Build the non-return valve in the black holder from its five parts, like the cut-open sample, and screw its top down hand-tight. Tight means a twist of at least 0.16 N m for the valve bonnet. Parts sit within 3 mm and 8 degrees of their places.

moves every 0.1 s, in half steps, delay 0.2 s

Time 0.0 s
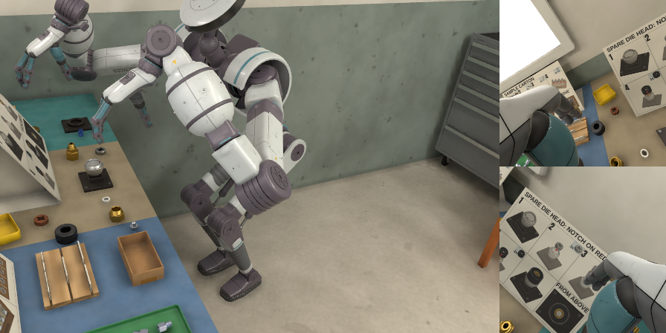C531 R344655621500600500422500438119t521487652i530630654m506630655e341677720 L427650532500600500578500562119t521514652i530370654m506370654e523670504

hold
B500501501
B499504504
B497508508
B495512511
B494516515
B493519519
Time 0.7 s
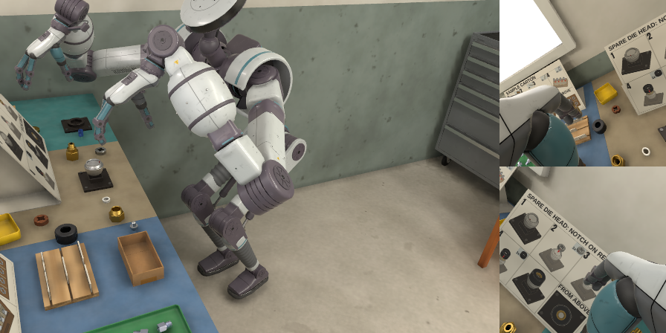C531 R346655617500600500423500436119t521487652i530630654m506630655e343677715 L431650530500600500577500563119t521514652i530370654m506370654e529670502

B491523523
B490526525
B489529528
B488531531
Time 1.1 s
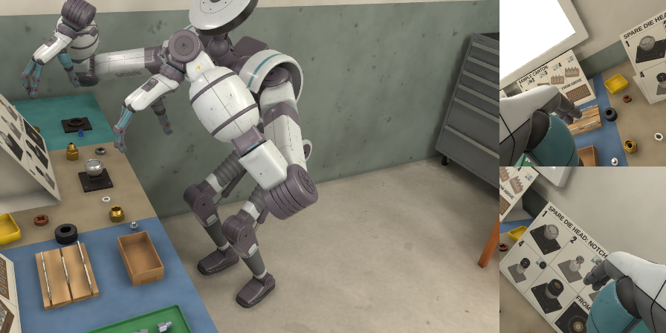C531 R358655603500600500427500432119t521487652i530630654m506630655e350677699 L448650521500600500573500568119t521514652i530370654m506370654e549670499

B487533533
B486535534
B486537536
B485538538
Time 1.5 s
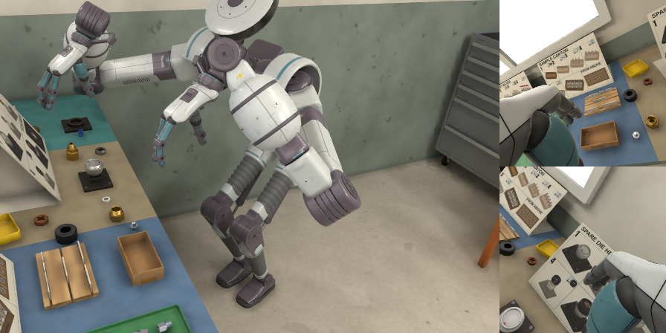C531 R376655585500600500432500426119t521487652i530630654m506630655e358677682 L472650511500600500568500574119t521514652i530370654m506370654e571670497

B485539538
B485539538
B485539538
B485538538
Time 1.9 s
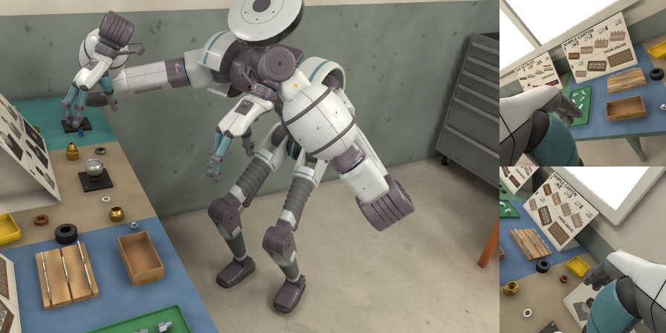C531 R402655563500600500441500419119t521487652i530630654m506630655e374677657 L506650499500600500559500581119t521514652i530370654m506370654e605670496

B485538537
B486536535
B486534534
B487532532
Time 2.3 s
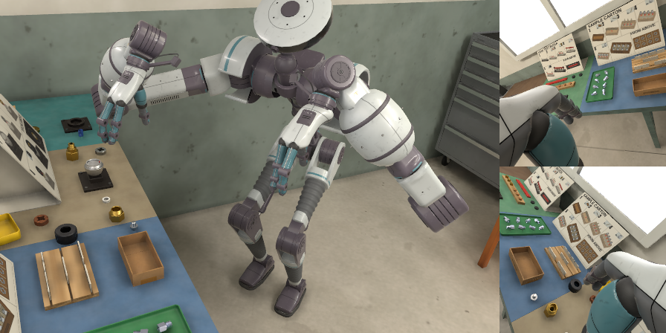C531 R435655541500600500451500413119t521487652i530630654m506630655e397677629 L546650491500600500549500587119t521514652i530370654m506370654e648670501

B488530529
B490527526
B491524524
B493521521
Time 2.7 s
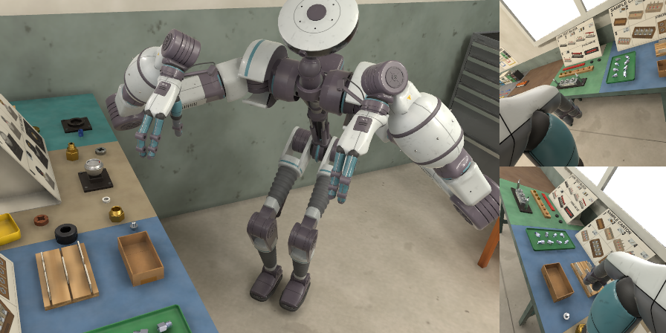C531 R460655528500600500460500409119t521487652i530630654m506630655e414677613 L575650488500600500541500591119t521514652i530370654m506370654e676670508

B494518517
B495514513
B496510510
B498506506
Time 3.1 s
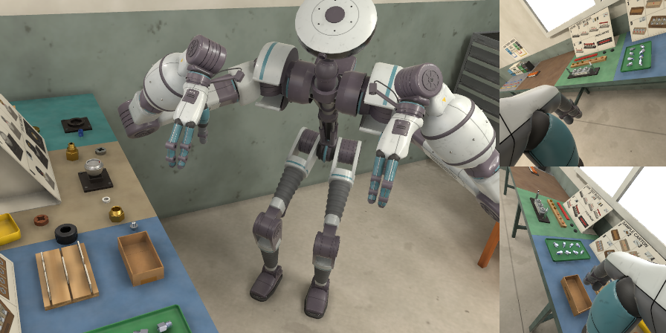C531 R476655521499600500464500407119t521487652i530630654m506630655e423677605 L592650488500600500536500593119t521514652i530370654m506370654e689670512

hold
hold
hold
hold
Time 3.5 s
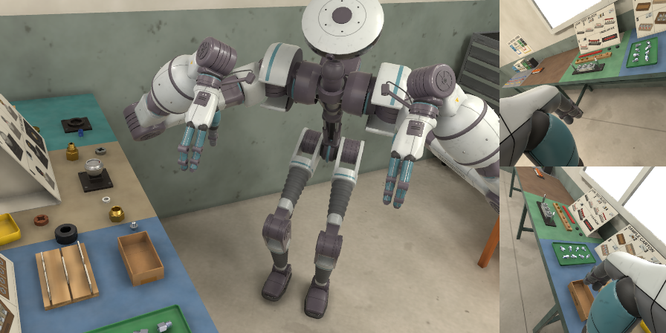C531 R481655519499600500466500406119t521487652i530630654m506630655e427677602 L599650488500600500534500594119t521514652i530370654m506370654e695670513

hold
hold
hold
hold
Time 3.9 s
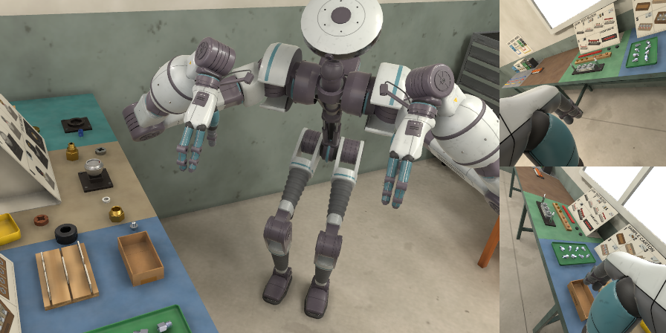C531 R481655519500600500466500406119t521487652i530630654m506630655e427677602 L598650488500600500534500594119t521514652i530370654m506370654e694670513

hold
Ri498500500m500488500
Ri495500500m500458491
Ri493500499m501434464
Ri494500499m503444446
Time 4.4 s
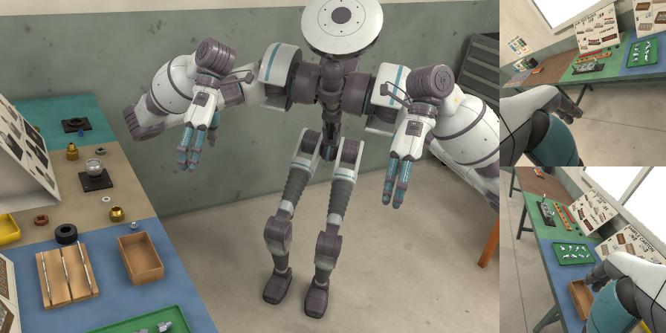C531 R481655519500600500466500406118t521486652i529630654m506621654e427677602 L598650488500600500534500594119t521514652i530370654m506370654e695670513

Rm501472457
Rm501493476
Rm501498490
Rm500499495
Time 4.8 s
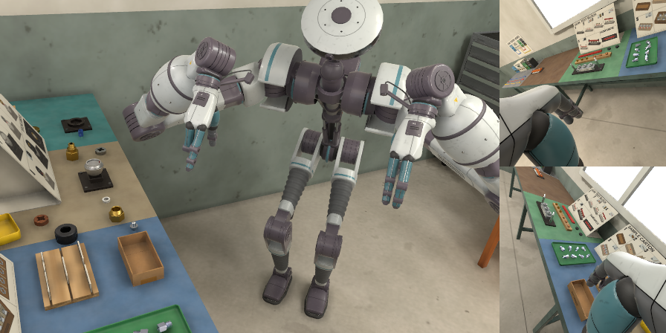C531 R481655519500600500466500406085t521486652i522629653m508555600e427677602 L598650488500600500534500594119t521514652i530370654m506370654e695670513

hold
R493504498t500503501i500490502e495494509
R482514494501498502500t500506501i500486502e482484532
R467524490501496504500t500509501i500486501e473472552
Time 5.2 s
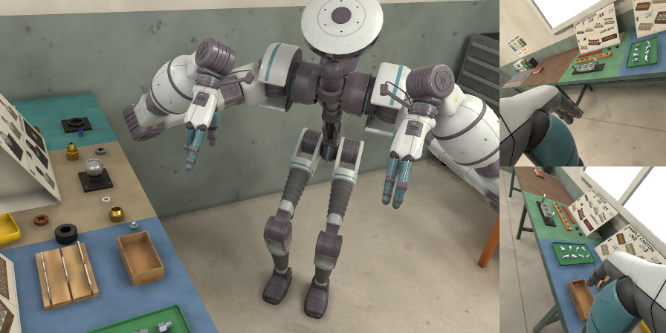C531 R481655519500600500466500406085t521486652i522629653m508554593e427677602 L598650488500600500534500594119t521514652i530370654m506370654e695670513

R452534487501496504500t500510500i500489500e466464570
R436546484502498506500t500510500i500490500e465460581
R423554480502500509500t500510500i500490496e475476571
R416562477502500509500t500510500i501490490e483498562
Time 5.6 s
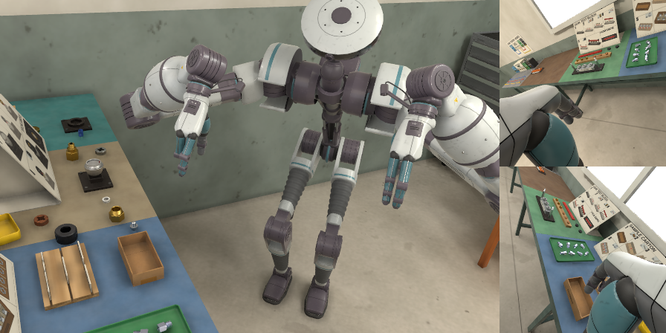C531 R473661517496600501469500405064t522498653i522610654m508554593e422672611 L598650488500600500534500594119t521514652i530370654m506370654e695670513

R411566478502498509500t500510499i502490485
R411562484502494509500t500510494i501496491
R410560492500486510500t501511487i501496492e491518563
R407556505500478510500t502511482i501497495e492514573
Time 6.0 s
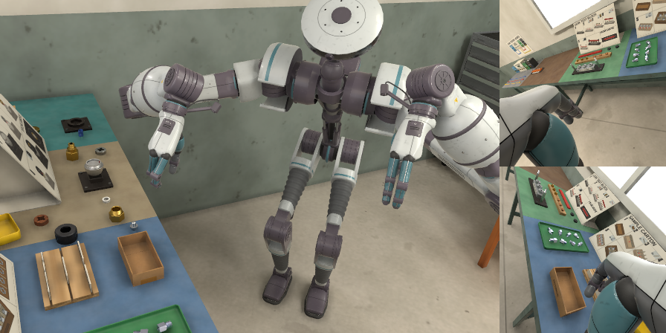C531 R455674512490599504470501405043t522511652i523595641m508554593e418670624 L598650488500600500534500594119t521514652i530370654m506370654e695670513

R407552521500470510500t501507491i500499499
R409548534500466510500t500506500i501493497m500500497
R418548542500466510500t500500498i500499499m501500500
R434546539499472508500t500501499i500499500m501500500
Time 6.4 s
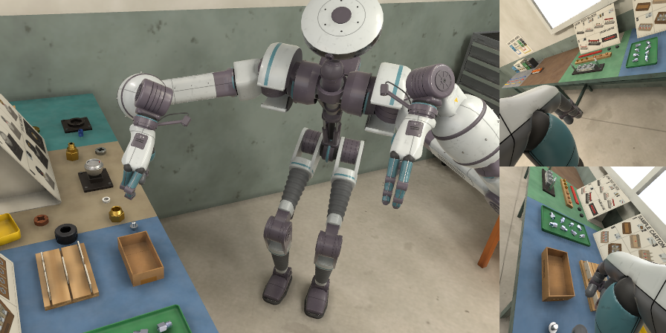C531 R436685514482598503487501401029t524524637i524593637m508554593e416672638 L598650488500600500534500594119t521514652i530370654m506370654e695670514

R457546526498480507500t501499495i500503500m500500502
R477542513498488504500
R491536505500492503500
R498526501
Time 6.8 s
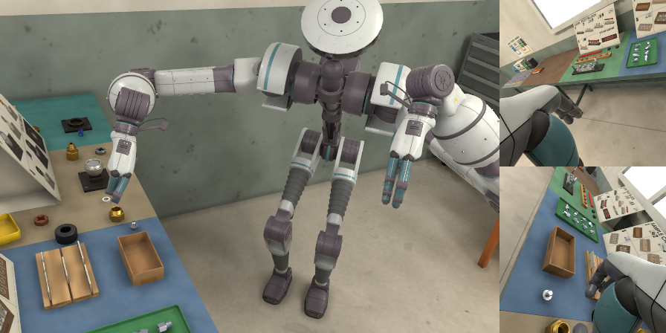C531 R423695520476597499506500400027t524525635i525591635m509554593e415668655 L598650488500600500534500594119t521514652i530370654m506370654e695670514

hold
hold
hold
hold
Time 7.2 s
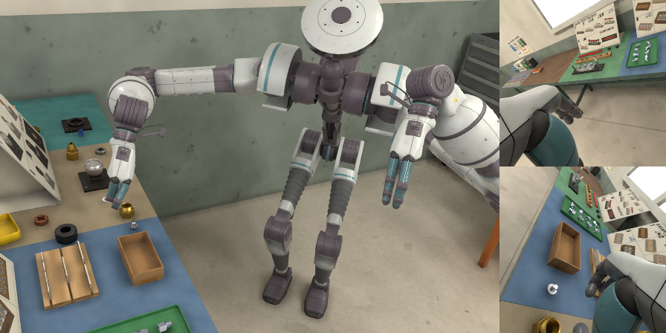C531 R423699520475597498508500400028t524524633i525592635m509554593e415668657 L598650488500600500534500594119t521514652i530370654m506370654e695670513

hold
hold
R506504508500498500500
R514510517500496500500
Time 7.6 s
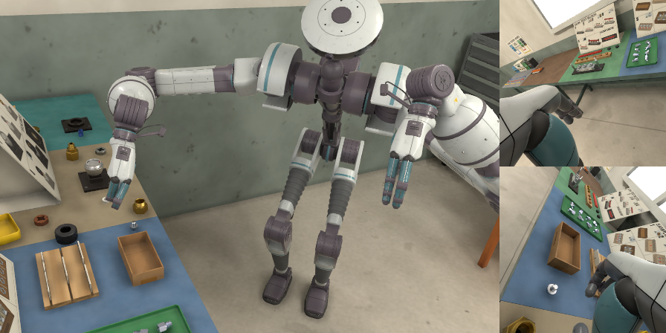C531 R423699520475597498508500400028t524524633i525592635m509554593e415668658 L598650488500600500534500594119t521514652i530370654m506370654e695670513

R522516528500496500500
R530520535500494500500
R539528546500492500500
R544534552499492498500
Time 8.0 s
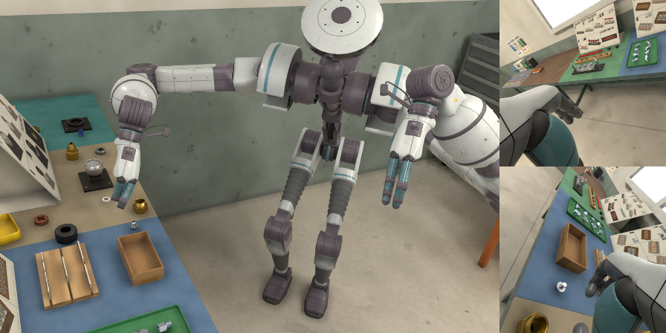C531 R427702526475597497511500401028t524524633i525592635m509554593e415665664 L598650488500600500534500594119t521514652i530370654m506370654e695670513

R534538542500494497500
R520540525500494497500
R509538508
R501532502
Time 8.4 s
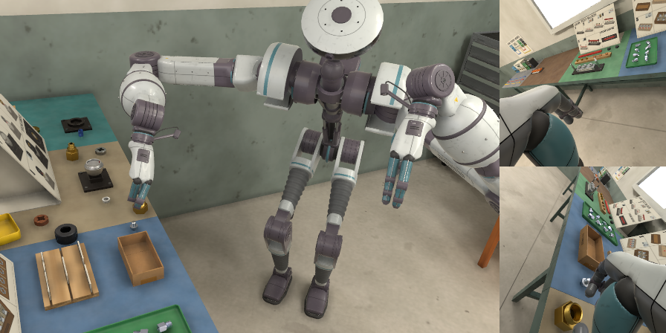C531 R434709534475597496516500401028t524524633i525592635m509554593e416659672 L599650488500600500534500594119t521514652i530370654m506370654e695670513

R497522500
R498516501
R500510500
R500508500
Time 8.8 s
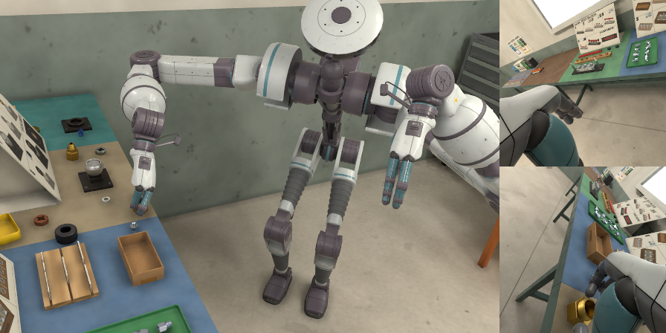C531 R434715534476597496517500401028t524524633i525592635m509554593e416659673 L598650488500600500534500594119t521514652i530370654m506370654e695670513

hold
hold
R500504500t500502500i500499500
Rt500505500i500495500
Rt500508500i501492500
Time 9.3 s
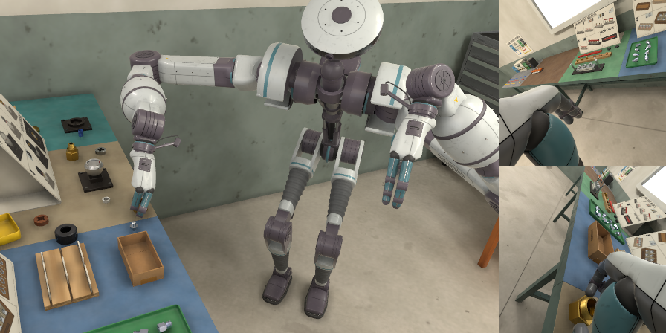C531 R434716534476597495517499401027t524525633i525592635m509554593e416659673 L598650488500600500534500594119t521514652i530370654m506370654e695670513

Rt500510500i501490500
Rt500499500i500501500m500501500
Rt500502498i500499498m500500497
Rt501507497i501494497m500499496
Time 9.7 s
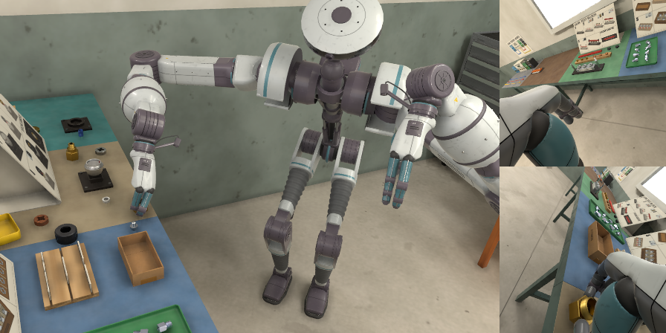C531 R434716534476597495517499401019t524530634i525584635m509554593e416659673 L598650488500600500534500594119t521514652i530370654m506370654e695670513

Rt501510497i502491497m500500496
R500500500i501492497m500500496
R500492500t501512497i502489497m500500496
R500484500m500500496
